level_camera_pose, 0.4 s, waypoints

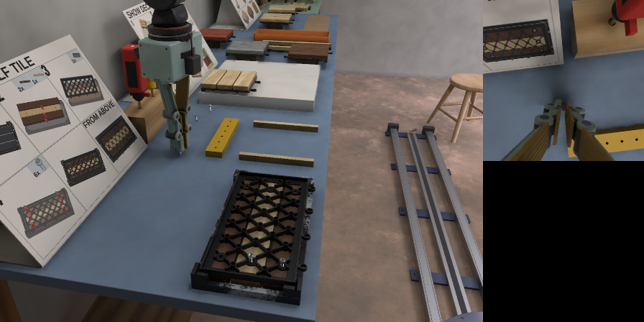R -147 452 890, 0 100 1, 46 0 89, 8. Camera 452, 0 50 87, 100 1 0
R463613472500600501546500589008

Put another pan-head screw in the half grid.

R463605471499600501546500589000
